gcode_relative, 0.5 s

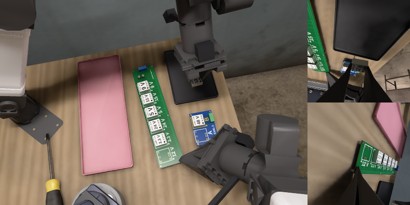R 176 -81 18, 4 78 -63, -3 63 78, 0. L 337 -4 59, -31 -37 -88, 77 -63 -1, 24. Camera 76 -133 562, 29 30 -91, 58 -81 -9

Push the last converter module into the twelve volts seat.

T2 G91 G1 X-120.0 Y-24.1 Z0.8 A-0.1 B-0.4 C0.3 S13.8
